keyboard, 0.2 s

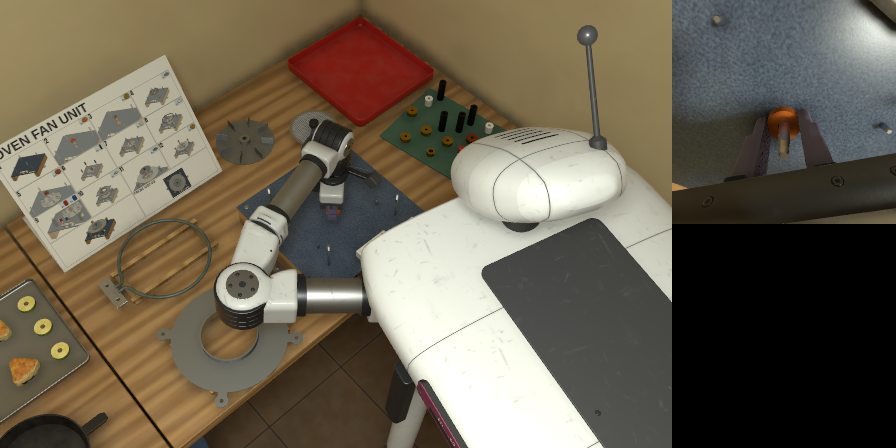R -4 1235 884, 0 100 1, -5 1 -100, 29. Base. Camera 1311, 0 83 56, 100 0 0

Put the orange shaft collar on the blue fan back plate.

> z11
